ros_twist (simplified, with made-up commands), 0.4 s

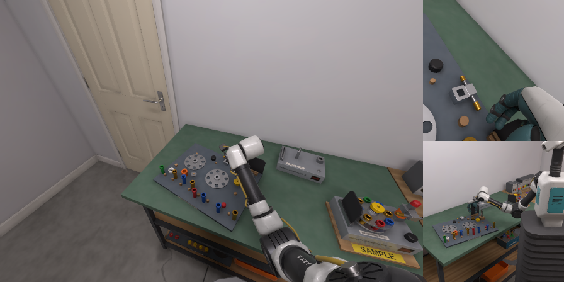R 529 -371 949, 0 0 -100, 88 -48 0, 42, tips 15 18 125, 24 74 125, 6 75 125, -10 40 66, -21 39 60. Base. Head -22 38. Camera 76 -37 1524, 72 -29 -62, -38 -93 0

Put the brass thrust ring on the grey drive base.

twist: {linear: {x: 0.000, y: 0.000, z: -0.030}, angular: {x: 0.00, y: 0.00, z: 0.00}}
gripper: {position: 0.039}
thumb: {thumb_x: 0.000, thumb_y: -0.001, thumb_z: 0.000}
index: {index_x: 0.000, index_y: -0.002, index_z: 0.000}
middle: {middle_x: 0.000, middle_y: 0.000, middle_z: 0.000}
ring: {ring_x: 0.000, ring_y: 0.003, ring_z: 0.000}
little: {little_x: 0.000, little_y: 0.000, little_z: 0.000}
cmd_vel: {linear: {x: 0.000, y: 0.000}, angular: {z: 0.000}}
head: {pan: 0.00, tilt: 0.00}
